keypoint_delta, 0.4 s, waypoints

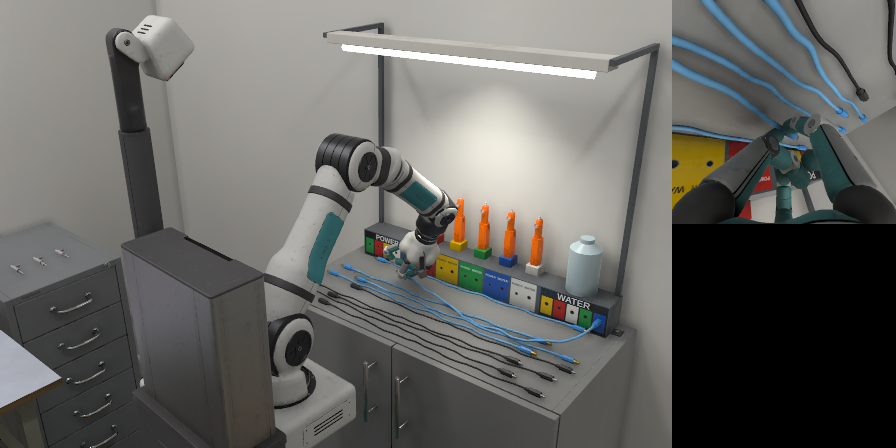R 163 838 1605, -26 89 37, -50 -46 74, 39, tips 0 28 100, 9 -1 144, 16 22 108, -16 22 108, -8 -1 143. Base. Camera 875, -1 39 92, 100 3 0

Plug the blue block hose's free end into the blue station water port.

R508473464517499509549500523t500500500i486500491m500500500r500500500l514501491 B500500500
